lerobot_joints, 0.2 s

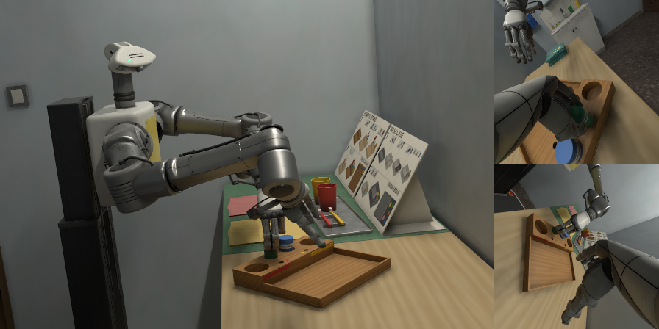R joints 17 85 -1 73 133 -90 -109, 531 -619 966, 45 18 -87, -9 98 15, 104, tips 9 -10 133, 25 112 135, 6 113 135, -11 113 131. L joints 88 -1 -82 88 65 -48 30, 445 -362 863, 0 -1 -100, -10 99 -1, 30, tips 15 -26 134, 26 -72 135, 7 -72 135, -12 -47 60. Torso joints 645. Base. Camera 396 -1998 1416, 0 98 -20, 100 -2 -10
{"right_j1.pos": 16.6, "right_j2.pos": 85.4, "right_j3.pos": -0.7, "right_j4.pos": 73.1, "right_j5.pos": 133.0, "right_j6.pos": -89.8, "right_j7.pos": -108.8, "right_grip.pos": 100, "right_thumb_x.pos": 8.8, "right_thumb_y.pos": -10.0, "right_thumb_z.pos": 133.1, "right_index_x.pos": 24.9, "right_index_y.pos": 112.4, "right_index_z.pos": 134.9, "right_middle_x.pos": 6.5, "right_middle_y.pos": 112.8, "right_middle_z.pos": 135.3, "right_ring_x.pos": -11.4, "right_ring_y.pos": 113.2, "right_ring_z.pos": 131.3, "left_j1.pos": 87.7, "left_j2.pos": -0.9, "left_j3.pos": -82.3, "left_j4.pos": 88.1, "left_j5.pos": 64.8, "left_j6.pos": -47.6, "left_j7.pos": 29.9, "left_grip.pos": 29, "left_thumb_x.pos": 14.5, "left_thumb_y.pos": -25.7, "left_thumb_z.pos": 133.9, "left_index_x.pos": 25.9, "left_index_y.pos": -72.1, "left_index_z.pos": 135.4, "left_middle_x.pos": 6.8, "left_middle_y.pos": -72.0, "left_middle_z.pos": 135.4, "left_ring_x.pos": -11.5, "left_ring_y.pos": -47.0, "left_ring_z.pos": 60.1, "t1.pos": 645.1, "forward.pos": 0.0, "left.pos": 0.0, "turn_left.pos": 0.0}

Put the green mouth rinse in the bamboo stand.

{"right_j1.pos": 16.6, "right_j2.pos": 85.4, "right_j3.pos": -0.7, "right_j4.pos": 73.1, "right_j5.pos": 133.0, "right_j6.pos": -89.8, "right_j7.pos": -108.8, "right_grip.pos": 100, "right_thumb_x.pos": 8.8, "right_thumb_y.pos": -9.9, "right_thumb_z.pos": 133.1, "right_index_x.pos": 24.9, "right_index_y.pos": 112.2, "right_index_z.pos": 134.9, "right_middle_x.pos": 6.5, "right_middle_y.pos": 112.7, "right_middle_z.pos": 135.4, "right_ring_x.pos": -11.4, "right_ring_y.pos": 113.1, "right_ring_z.pos": 131.4, "left_j1.pos": 87.7, "left_j2.pos": -0.9, "left_j3.pos": -82.4, "left_j4.pos": 88.1, "left_j5.pos": 64.8, "left_j6.pos": -47.6, "left_j7.pos": 29.9, "left_grip.pos": 32, "left_thumb_x.pos": 14.4, "left_thumb_y.pos": -24.0, "left_thumb_z.pos": 133.9, "left_index_x.pos": 25.9, "left_index_y.pos": -73.4, "left_index_z.pos": 135.3, "left_middle_x.pos": 6.8, "left_middle_y.pos": -73.2, "left_middle_z.pos": 135.3, "left_ring_x.pos": -11.6, "left_ring_y.pos": -47.0, "left_ring_z.pos": 60.1, "t1.pos": 645.0, "forward.pos": 0.0, "left.pos": 0.0, "turn_left.pos": 0.0}
